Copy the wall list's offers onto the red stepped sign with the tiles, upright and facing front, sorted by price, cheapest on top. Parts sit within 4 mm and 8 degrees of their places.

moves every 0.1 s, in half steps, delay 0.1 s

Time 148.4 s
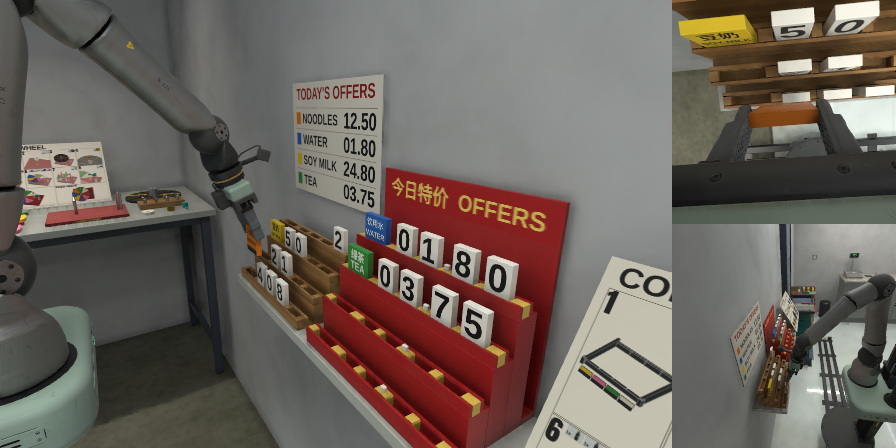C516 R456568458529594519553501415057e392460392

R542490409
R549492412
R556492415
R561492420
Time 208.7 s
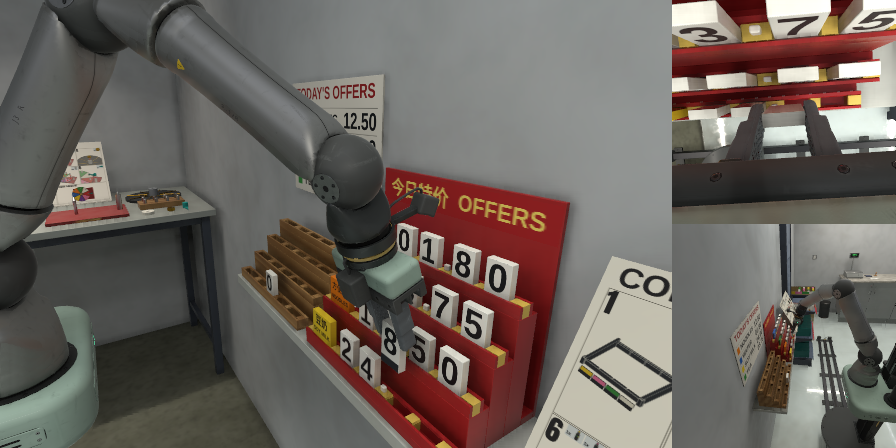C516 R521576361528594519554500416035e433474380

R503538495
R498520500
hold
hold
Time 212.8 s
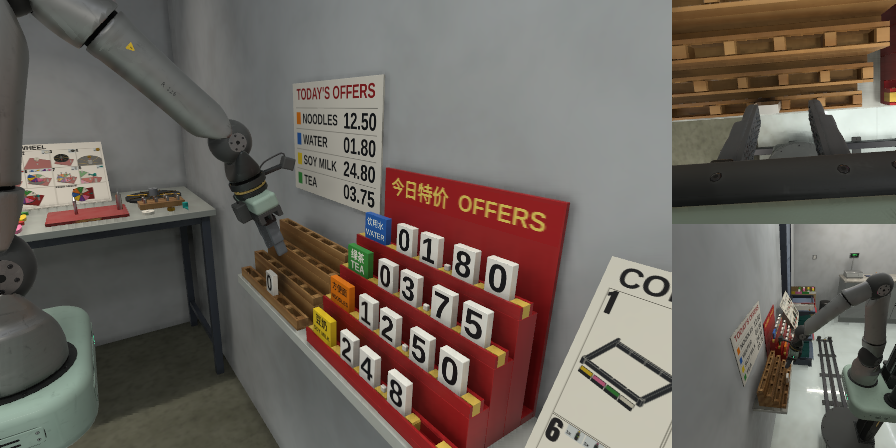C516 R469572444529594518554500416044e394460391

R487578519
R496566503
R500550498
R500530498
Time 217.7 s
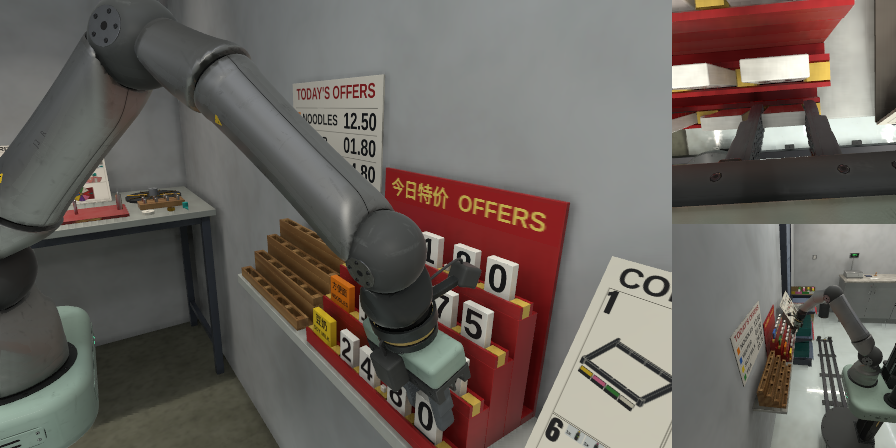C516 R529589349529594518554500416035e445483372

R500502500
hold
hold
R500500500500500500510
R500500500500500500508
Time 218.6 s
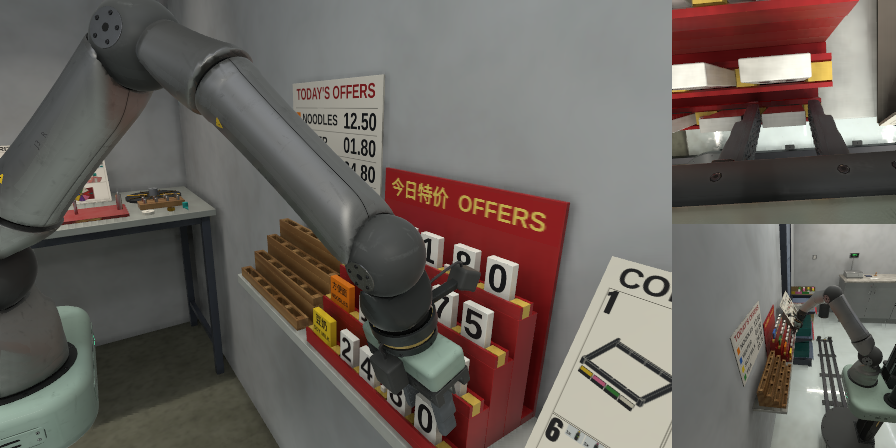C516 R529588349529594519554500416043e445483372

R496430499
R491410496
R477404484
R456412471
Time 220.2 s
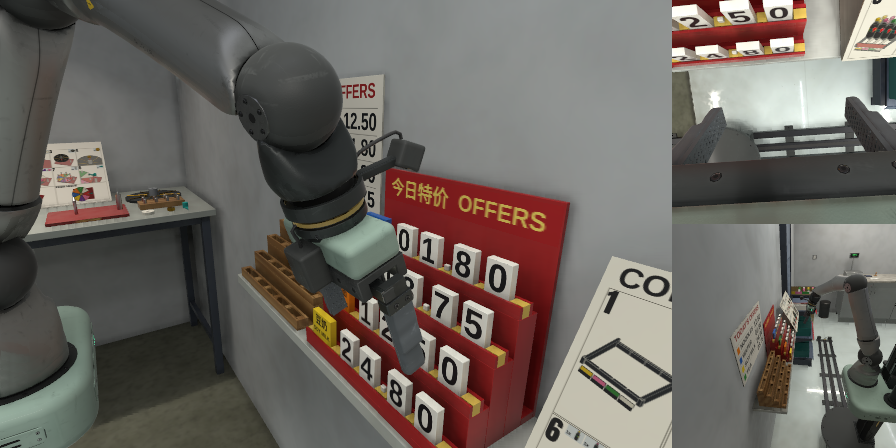C516 R509554336529594518554500416110e420467370

hold
hold
hold
hold
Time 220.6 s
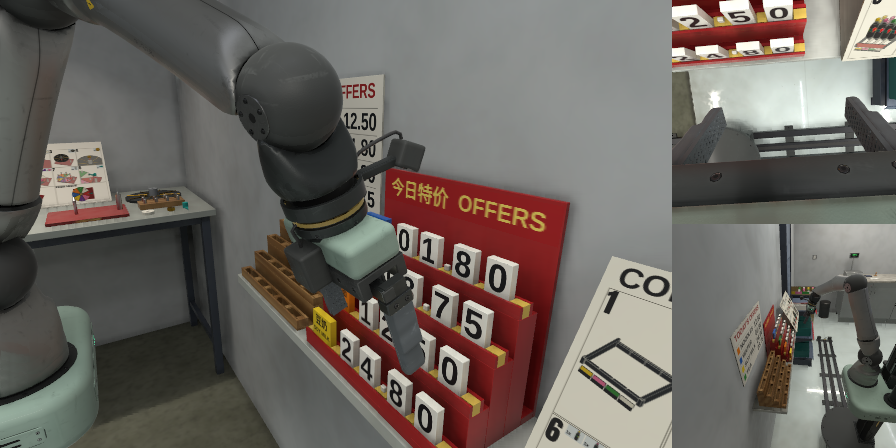C516 R509554336529594518554500416110e420467370

done
